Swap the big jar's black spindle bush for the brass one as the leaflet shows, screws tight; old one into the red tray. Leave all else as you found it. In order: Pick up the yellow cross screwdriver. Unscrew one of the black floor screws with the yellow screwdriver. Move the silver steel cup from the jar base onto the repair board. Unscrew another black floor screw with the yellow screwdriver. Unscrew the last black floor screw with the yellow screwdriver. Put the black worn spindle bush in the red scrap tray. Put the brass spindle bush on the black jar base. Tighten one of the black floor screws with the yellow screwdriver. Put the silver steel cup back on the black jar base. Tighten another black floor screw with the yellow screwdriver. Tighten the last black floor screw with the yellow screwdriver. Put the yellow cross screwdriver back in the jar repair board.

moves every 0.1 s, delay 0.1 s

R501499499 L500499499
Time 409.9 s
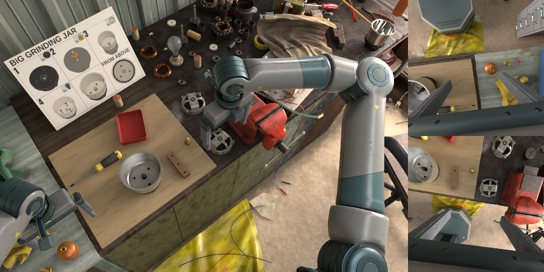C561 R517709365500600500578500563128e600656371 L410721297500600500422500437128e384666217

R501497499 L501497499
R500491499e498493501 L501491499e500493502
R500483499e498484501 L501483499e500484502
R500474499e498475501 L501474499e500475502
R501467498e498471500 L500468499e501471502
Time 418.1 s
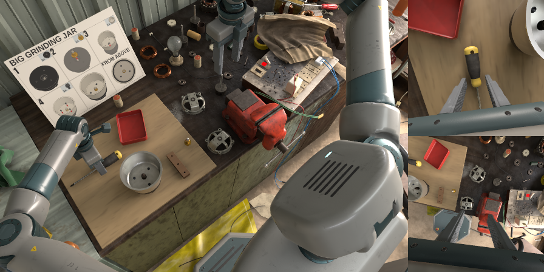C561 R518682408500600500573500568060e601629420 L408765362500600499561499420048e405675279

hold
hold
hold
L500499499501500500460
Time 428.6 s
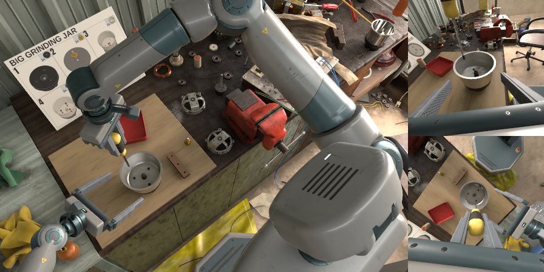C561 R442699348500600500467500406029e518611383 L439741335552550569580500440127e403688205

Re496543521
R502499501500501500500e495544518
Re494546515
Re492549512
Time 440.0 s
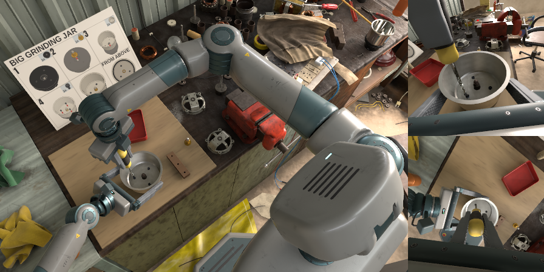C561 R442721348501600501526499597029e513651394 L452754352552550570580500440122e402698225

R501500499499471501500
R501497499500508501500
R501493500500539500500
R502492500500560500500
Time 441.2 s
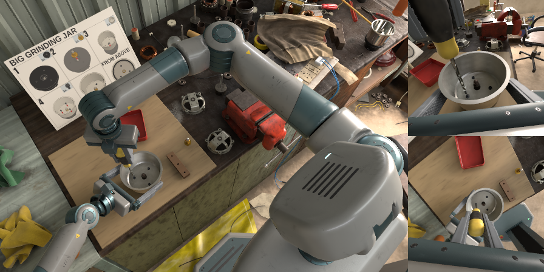C561 R442719348500600499596500472029e514649394 L452754352552550570580500440122e402698225

R502499500500574500500
R502498499500574500500
R502499499500575500500
R501499499500574500500
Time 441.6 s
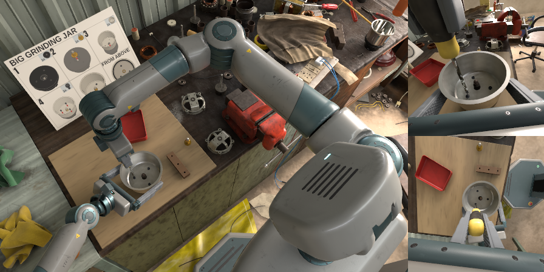C561 R442719348500600499542499409029e514646394 L452754352552550570580500440122e402698225

R501499499500574500500
R501498499500574500500
R501498500500575500500
R501499500500575500500
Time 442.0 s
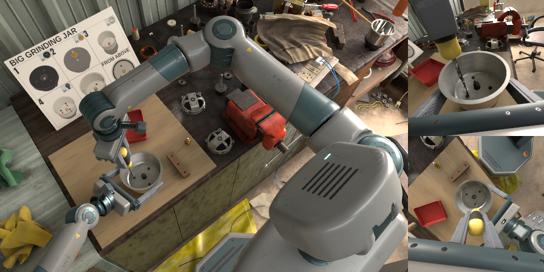C561 R442719348500600499459499409029e514644394 L452754352552550570580500440122e402698225

R501499500500574500500
R501499500500574500500
R500501500500574500500
R501503500500573500500
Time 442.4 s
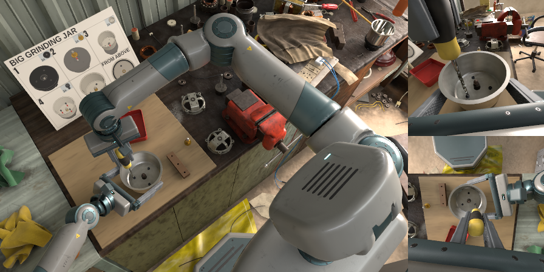C561 R442719348499600500404499470029e514642393 L452754352552550570580500440122e402698225

R501505500500556500500
R501506500500531500500
R502505500500494500500
R502503500500462500500
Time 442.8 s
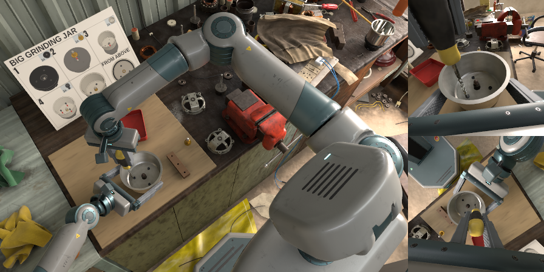C561 R442721348499600500400499509029e514642393 L452754352552550570580500440122e402698225

R502503500500440500500
R502503500500429500500
R502503500500426500500
R502503501500425501500e499509501
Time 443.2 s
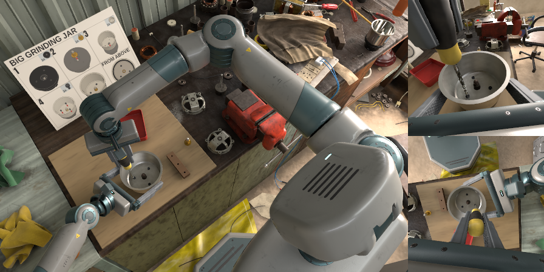C561 R442721347500600500416500445029e514644393 L452754352552550570580500440122e402698225

R503503501500424501500
R502503501500424501500
R502503501500424501500
R501503501500425501500
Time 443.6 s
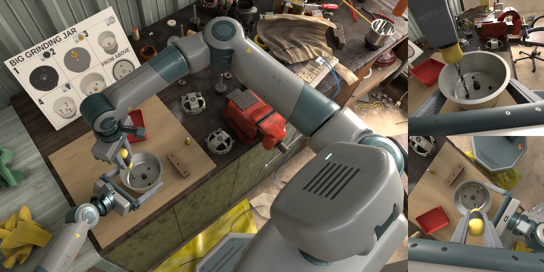C561 R442721348501600499497499400029e514646393 L452754352552550570580500440122e402698225

R501503501500425501500
R501503501500425501500
R501503501500424502500
R501503501500424502500
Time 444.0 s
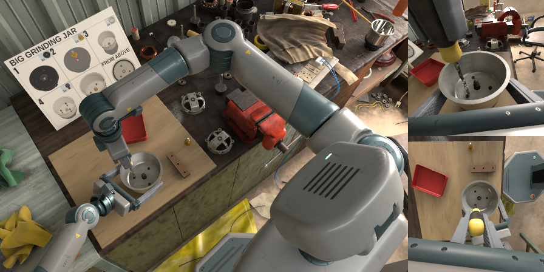C561 R442721348501600500573499432029e514648393 L452754352552550570580500440122e402698225

R501503501499424501500
R500503501499424501500
R500503500499425501500
R500503500500425501500
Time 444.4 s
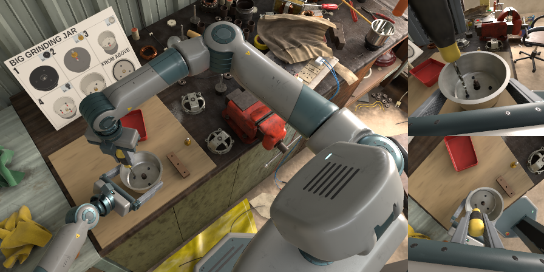C561 R442721348501600500600499510029e514650394 L452754352552550570580500440122e402698225

R500503499500424501500
R500503499499424501500
R500503499499424501500e501504501
R500503499499425501500
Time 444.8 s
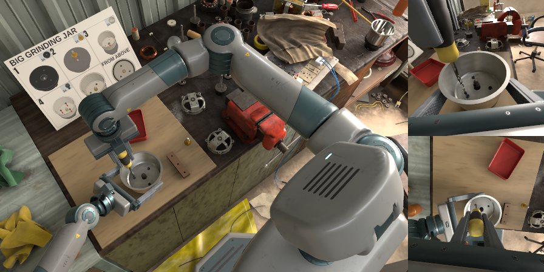C561 R442721348501600501566499575029e513651393 L452754352552550570580500440122e402698225

R501503499499425501500
R501503499499441501500
R501503499499464501500
hold
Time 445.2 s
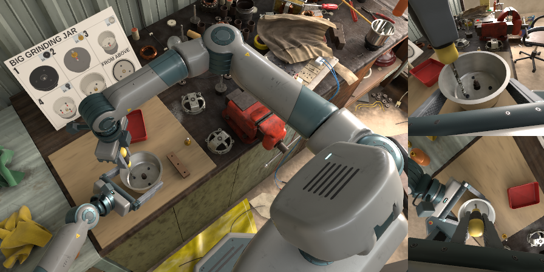C561 R442721348500600501504499600029e513651394 L452754352552550570580500440122e402698225

hold
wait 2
R501499499
R501495499
R501491499
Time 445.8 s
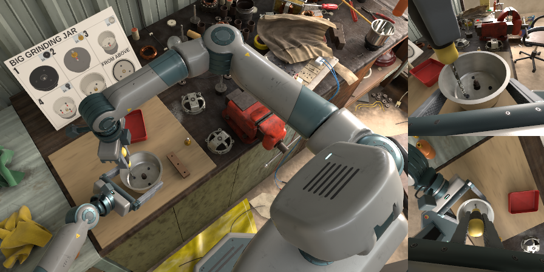C561 R442721348500600500499500600029e513651394 L452754352552550570580500440122e402698225

R502489500
R502490500
R502493499
hold
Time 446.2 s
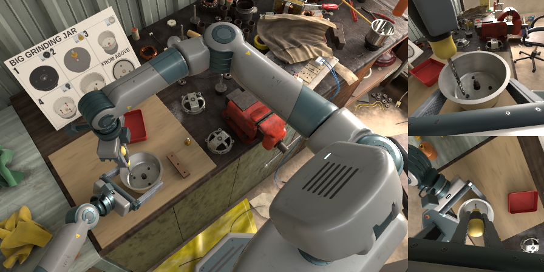C561 R442718348500600500499500600029e514649394 L452754352552550570580500440122e402698225

hold
R502498500
hold
hold
R502499500500523500500
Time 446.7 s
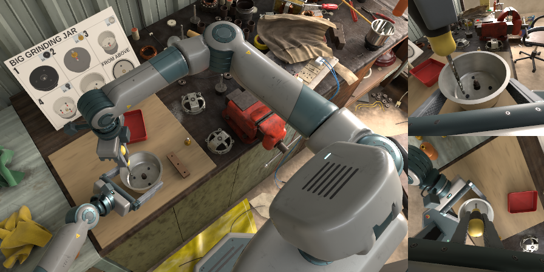C561 R442717348500600500499500600029e514649394 L452754352552550570580500440122e402698225

R502499500500546500500
R502499501500563500500
R502499501500569500500
R502499500500571500500
